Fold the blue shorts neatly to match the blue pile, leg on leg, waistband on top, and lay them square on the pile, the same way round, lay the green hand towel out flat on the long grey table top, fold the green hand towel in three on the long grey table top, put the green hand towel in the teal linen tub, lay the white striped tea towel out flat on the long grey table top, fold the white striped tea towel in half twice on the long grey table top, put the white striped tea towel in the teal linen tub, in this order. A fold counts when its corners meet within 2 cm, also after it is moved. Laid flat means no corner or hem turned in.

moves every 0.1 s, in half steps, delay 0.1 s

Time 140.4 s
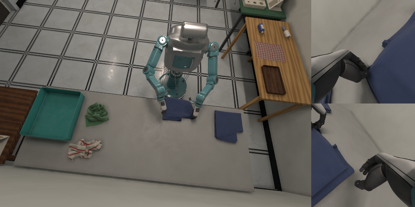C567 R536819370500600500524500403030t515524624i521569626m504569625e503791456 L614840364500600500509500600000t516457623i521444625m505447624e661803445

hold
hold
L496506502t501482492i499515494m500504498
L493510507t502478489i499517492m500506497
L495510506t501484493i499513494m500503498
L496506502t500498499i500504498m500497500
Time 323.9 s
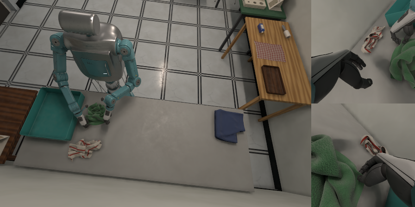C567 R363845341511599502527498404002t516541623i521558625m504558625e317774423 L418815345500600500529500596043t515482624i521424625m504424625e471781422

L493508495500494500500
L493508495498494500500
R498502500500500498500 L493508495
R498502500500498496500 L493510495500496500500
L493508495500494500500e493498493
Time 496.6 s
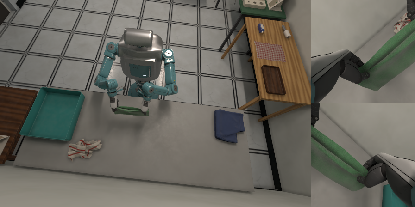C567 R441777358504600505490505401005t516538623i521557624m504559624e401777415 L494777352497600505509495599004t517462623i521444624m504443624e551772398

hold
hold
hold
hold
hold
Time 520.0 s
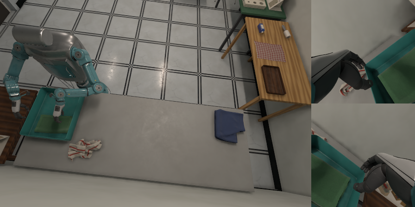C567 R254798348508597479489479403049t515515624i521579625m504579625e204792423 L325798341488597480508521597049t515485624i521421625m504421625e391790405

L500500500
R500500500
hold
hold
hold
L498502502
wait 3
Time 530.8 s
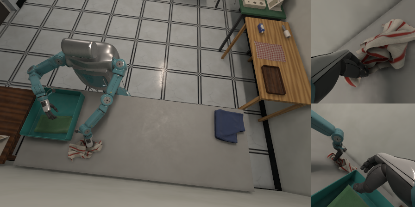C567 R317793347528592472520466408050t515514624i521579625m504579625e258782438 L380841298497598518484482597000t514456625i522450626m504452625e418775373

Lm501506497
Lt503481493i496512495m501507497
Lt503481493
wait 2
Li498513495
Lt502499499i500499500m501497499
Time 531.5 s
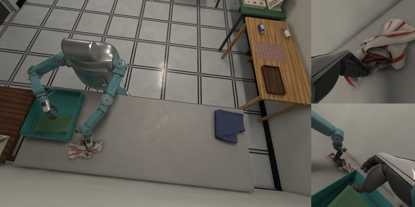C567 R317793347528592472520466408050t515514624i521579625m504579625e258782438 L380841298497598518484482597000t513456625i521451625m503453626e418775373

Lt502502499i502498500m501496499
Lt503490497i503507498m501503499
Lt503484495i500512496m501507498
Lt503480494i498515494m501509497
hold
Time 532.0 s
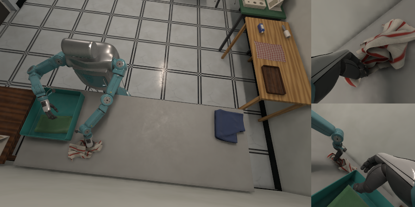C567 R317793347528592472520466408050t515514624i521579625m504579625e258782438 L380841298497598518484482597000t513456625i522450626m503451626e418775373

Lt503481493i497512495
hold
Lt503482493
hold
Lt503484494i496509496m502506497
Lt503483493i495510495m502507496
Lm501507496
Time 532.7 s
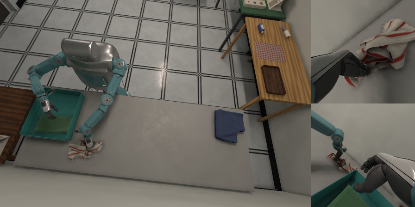C567 R317793347528592472520466408050t515514624i521579625m504579625e258782438 L380841298497598518484482597000t514454625i524453625m504452626e418775373

Li497512495
hold
hold
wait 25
Lt506484495i502509496m502507496
Lt506482494i502510496m502508496
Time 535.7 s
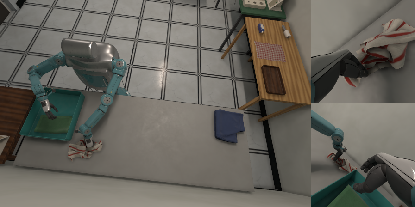C567 R317793347528592472520466408050t515514624i521579625m504579625e258782438 L380841298497598518484482597000t510456625i518452624m503451627e418775373

Lt506481493i501511495
hold
hold
hold
Lt504483494
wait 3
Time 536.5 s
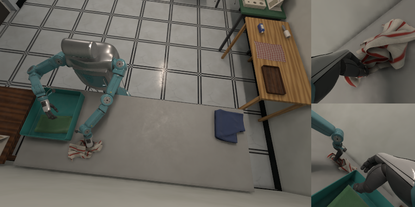C567 R317793347528592472520466408050t515514624i521579625m504579625e258782438 L380841298497598518484482597000t513454625i522452625m505450627e418775373

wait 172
R501502486502504504500i500499500m500499500 L500486502498500500500
R501506472505508510500t500501500 L500470504494500499500t503488496i498508497m500506496e551504485
R502510456508514515500t500505500i500497500m500498500 L505458510490500499500t502502499i499498500m499497499e572494477
R501514446508518519500t500502500i500498500m500498500 L508448517490500499500t502502500m500500498e576490479
R502516436510522523500t500504500i500497500 L511436527488500501500t502509501i500495500m500495499e579490482
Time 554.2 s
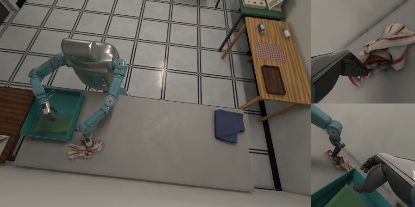C567 R316795341521594474517470406048t515516624i521578625m504578625e261785430 L380836298497599513484487598000t513454625i521450625m504449627e427775370

R505520427511522527500t501500500i500499500m500499500 L515426533484502502500t502503500i501496501m500499500
R507520425511522527500t500499500 L524424542480504504500t503507500i501490501m500494500
R507524429510520525500t500500499i500499500 L531428551480508504500t502501499i501494501m500499500
R506524435508518521500t499500500m500499500 L538434557482514506500t501506500i500492500m500495500
R506524441508514519500t500501500 L544440558482518506500t501501500i499498500m500499500
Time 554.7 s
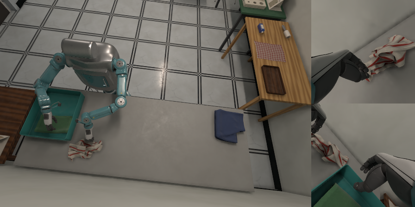C567 R316800323495598482503482402044t515517624i521576625m504577625e276787407 L386818308496600498487502599002t514462625i522446626m504444626e450774367

R507520449506512518500 L550446561484522506500t501506500i499494499m500494499
R508520455506512516500 L554452563484524506500t501501500i500498500m500498500e603488530
R506520461505510514500 L556460565484526506500t500506500i500493500m500494500e606486540
R507518465505508510500 L558464565484528506500t500502500i500498500m500498500e603486548
R505516471505506508500 L556470561486526505500t500507500i500493500m500493500
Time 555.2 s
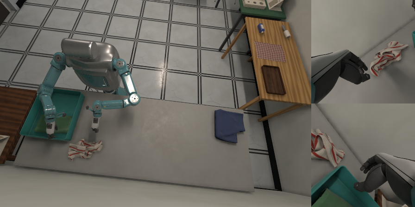C567 R317805311480597490495488401042t515518624i521575625m504576625e288785395 L397805322489598485503516599011t515466625i521440626m504440625e477771374

R506514477505504506500 L550476556488524505500t500501500i500499500m500499500
R504512483504502504500 L540482544490520503500t500506500i500494500m500494500
R503508490 L531488533492516503500t500510500i500490500m500490500
R501504494 L516494517t500512500i500489500m500489500
R500502498500500500500 L505498506
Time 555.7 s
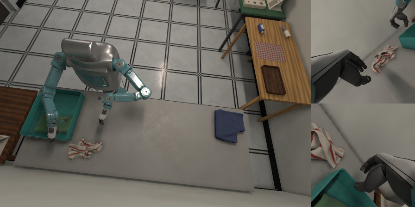C567 R319809305474596495491493401042t515518624i521575625m504576625e294783390 L410799336481595476522528594025t515473625i521433626m504433625e497769387

hold
hold
hold
hold
B501504500
B504516500
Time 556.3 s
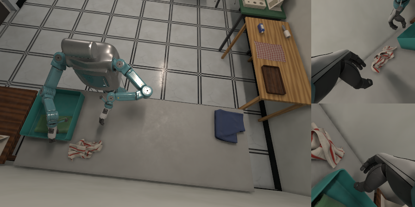C567 R319809305474596495491493401042t515518624i521575625m504576625e295783390 L411798337480595476524528593045t515483625i521424626m504424625e498769388

B507531500
B509542501
B509544501
B508536501
B505521500
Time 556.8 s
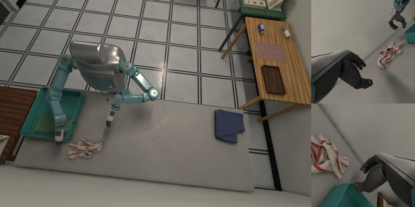C567 R335809299474596495491493401042t515518624i521575625m504576625e311783385 L428799332480595476524528593045t515483625i521424626m504424625e514769383

hold
hold
hold
hold
hold
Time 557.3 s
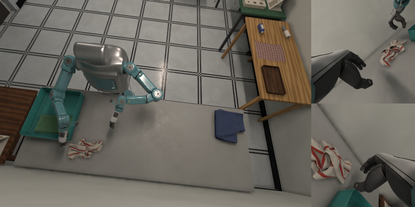C567 R339809298474596495491493401042t515518624i521575625m504576625e316783383 L432798330480595476524528593045t515483625i521424626m504424625e519769381

hold
hold
R500512496502502502500
R501526490
R500538484502502504500t500504500i500497500m500498500
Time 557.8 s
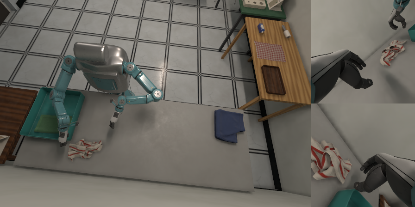C567 R340810297473596496491493401042t515518624i521575625m504576625e316783383 L432798330480595476524528593045t515483625i521424626m504424625e519769381

R500548482505504506500t500501500i500499500m500499500
R500558482505504506500m500499500
R500564484505504506500i500501500
R497566486504504504500
R493564489504504502500
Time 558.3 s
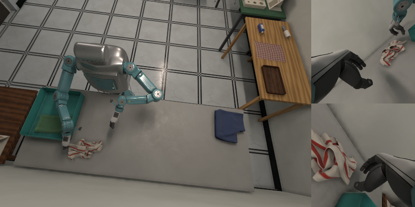C567 R340823293469595501488497401040t515519624i521574625m504575625e323786381 L433798330480595476524528593045t515483625i521424626m504424625e519769381

R487560491502504502500
R485554495502502502500
R486542497
R488530497
R492518499500500500500
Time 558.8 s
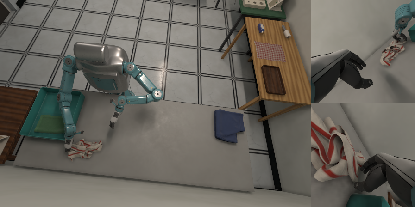C567 R337838291468595504485500401040t515519624i521574626m504575625e328788381 L432798330480595476524528593045t515483625i521424626m504424625e519769381

hold
hold
hold
R500506500498498498500
R500514502494496497500
R498518502491494495500
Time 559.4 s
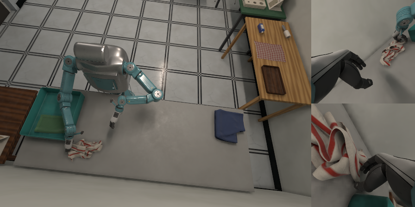C567 R336841291468595504485499401040t515519624i521574626m504575625e328789381 L433798330480595476524528593045t515483625i521424626m504424625e519769381

R500516502491494493500
R500512500493496495500
R500504500
hold
hold
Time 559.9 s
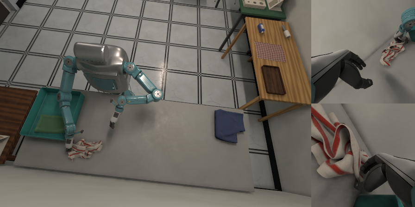C567 R336844291472596497489494401040t515519624i521574626m504575625e325793385 L433798330480595476524528593045t515483625i521424626m504424625e520769381

hold
R500502500
R500504500
R500506500
R500508500
R500508500
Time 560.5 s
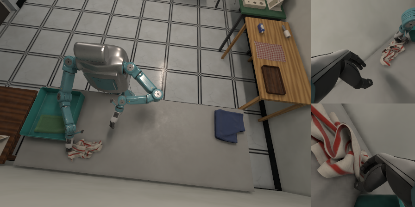C567 R336845291472596497489494401040t515519624i521574625m504575625e325793385 L433798330480595476524528593045t515483625i521424626m504424625e520769381

R500500500
hold
R498500500
hold
hold
hold
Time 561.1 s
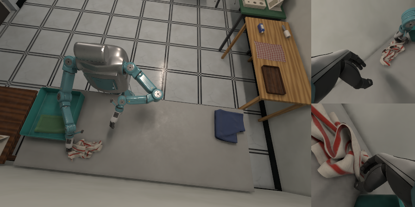C567 R336845291472596497489494401040t515519624i521574625m504575625e325793385 L433798330480595476524528593045t515483625i521424626m504424625e519769381

Rt500502500i500498500m500498500
R500502498t501504500i500497500
R498504496t501509499i500494499m500497499
R498504496t501514498i500491498m500495499
R498506496t501511498
R500504496t501511497i500492498m500495499
R500504496t501509498i500493499m500495499
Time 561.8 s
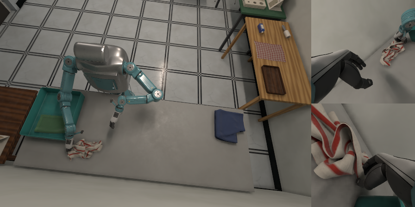C567 R335845290472596497489494401022t516531623i521566624m504569624e325792384 L433798330480595476524528593045t515483625i521424626m504424625e519769381

R500504496
R498504496i500496500m500497500
R498506496t500504499i500496499m500497500
R498506496t500504499i500496499m500497500
R498506496t500504499i500496499m500497499
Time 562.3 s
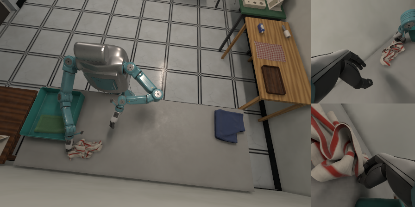C567 R335845289472596496490493401007t516539621i521559623m504563624e327792383 L433798330480595476524528593045t515483625i521424626m504424625e520769381

R500504496m500497500
R500504496t500503499i500497500
R498506496t501504499i500497500m500498500
R498506496i500497500m500498500
Rt501505499i500497500
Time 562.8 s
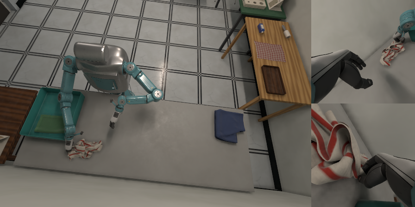C567 R335845288472596496490493401002t516541621i521555623m504559623e328791383 L433798330480595476524528593045t515483625i521424626m504424625e519769381

R498506496t501506499m500498500
R498506496i499496499
Rt501507498m500498500
Ri500495499
Rt501507498
Rm500498499
Rt501508497i499495498m500497499
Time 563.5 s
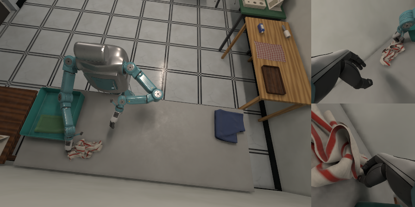C567 R335845287472596496489493401000t515541622i521555624m504557624e329790382 L433798330480595476524528593045t515483625i521424626m504424625e519769381

Rt501511497i499493498m500496499
Rt501511496
hold
Rt502512495i500491497m500496498
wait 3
R500496500
R500490502
R500478502m501496499
R502468502t501508498i499495498m501498500
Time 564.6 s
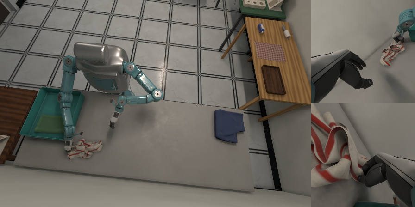C567 R335844287472596497489494401000t516540622i521554624m504556624e328790382 L433799330480595476524528593045t515483625i521424626m504424625e520769381

R504458504t500503499i499498499m500499500
R507454505
R509454507498500500500t500504499i500497499
R511456509496500498500
R511458511494498499500
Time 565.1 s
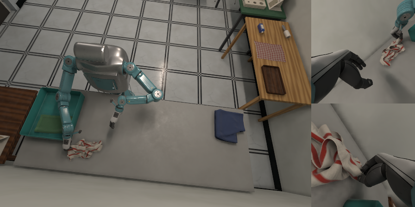C567 R337833289472596496490492401001t515540623i521555625m504556625e325789382 L432798330480595476524528593045t515483625i521424626m504424625e520769381

R511458513492498497500
R514458517492498497500
R518460518492498497500
R518466516492498497500
R515470515492498497500
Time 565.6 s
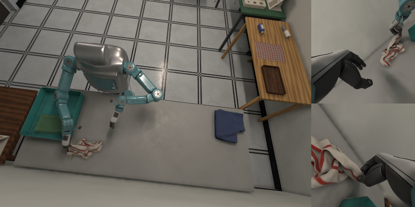C567 R341822292475596488491485402000t515541623i521555625m504556625e319790385 L433798330480595476524528593045t515483625i521424626m504424625e520769381

R511476513492498497500
R509482511494498499500
R507492507
R502498502
hold
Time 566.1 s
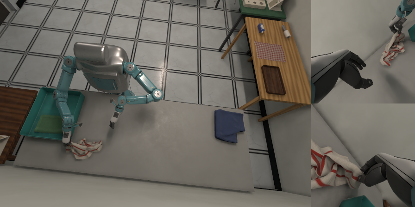C567 R343817295477596482492480402000t515541623i521555625m504556625e317791387 L433798330480595476524528593045t515483625i521424626m504424625e520769381

hold
hold
hold
hold
R506490501498500498500e494494499 L502502500498496504500
R511478505498500496500 L504506498499492508500
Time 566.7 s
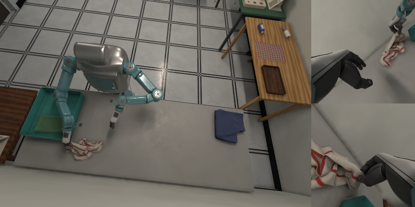C567 R343817295476596483492480402000t515541623i521555625m504556625e317791387 L433798330480595476524528593045t515483625i521424626m504424625e519769381

R517468506497500494500 L506508497497488512500
R523460508497498494500 L506510497498484516500
R527452511497498492500 L508512497496480520500
R529446513495498492500 L508514495496478522500
R530444515493498491500 L508516495496480522500
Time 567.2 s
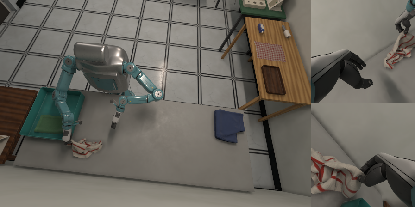C567 R347810296480596480492478403000t515541623i521555625m504556625e316789386 L433800329473592472511532594045t515483625i521424626m504424625e521772384

R532446515493498491500 L510516495496480522500
R532444515493500491500 L510516495496480522500
R534444517493500491500 L508516495498480524500
R534444517493498491500 L506518495498480524500
R532444519493498491500 L506518497498482524500
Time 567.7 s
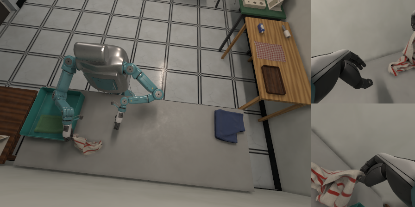C567 R357793300490596473491472404000t515541623i521555625m504556625e318787384 L435804328459583462484534593045t515483625i521424626m504424625e522779389

R532444519491498491500e507484489 L508518497498482524500
R534444521491496491500 L508520497498482524500
R534444521491496493500 L506520497496484524500e499520514
R534444523489494493500 L506520495498484524500e499518514
R534446523489494491500 L506520495498484524500e497520514
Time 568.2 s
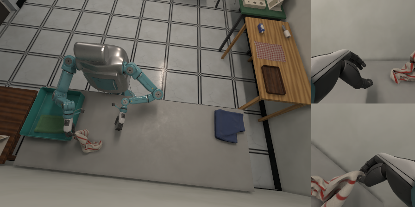C567 R366778305498594466491466407000t515541623i521555625m504556625e321783381 L437809327448572453462530588045t515483625i521424626m504424625e522785393

R534446525487494491500 L504518498498486526500
R534448525487494493500 L504520498498488526500
R534448525487494493500 L506520497498488524500
R532452523487494493500 L504518498498488522500
R528456521487494493500 L504516498500490520500
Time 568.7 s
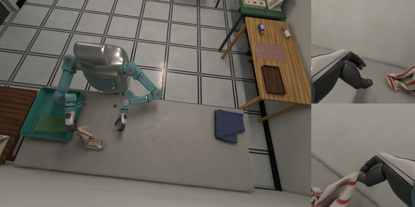C567 R375765311506590456493457410000t515541623i521555625m504556625e324780378 L437813325440560446447521582045t515483625i521424626m504424625e521791397

R522464516489494495500 L502514498500492516500
R517474512494496497500 L502510498499494512500
R509488507
R502496504
hold
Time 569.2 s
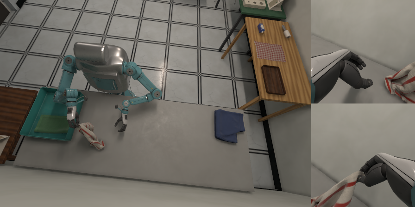C567 R381756315512585449495449414000t515541623i521555625m504556625e327779377 L438816325436550441438512578045t515483625i521424626m504424625e520794400

hold
hold
R500496500498500500500 L500496500
R500486500e508494503 L500486500e492510521
R500470502e517486508 L500470502e484514540
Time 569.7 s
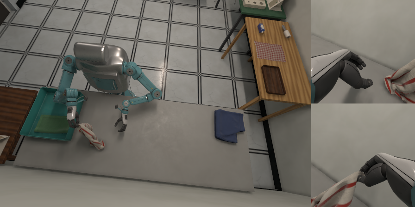C567 R381755315512585449495449414000t515541623i521555625m504556625e327779377 L438816325436550441438512578045t515483625i521424626m504424625e520794400

R500458504e521474512 L500458504498500500500e478508548
R500448502e523466510 L500450502e474502545
R500448500e521462510 L500448498e474498539
R500454500e515462511 L500454498e475490532
R500456500e513462511 L500456500e475486531
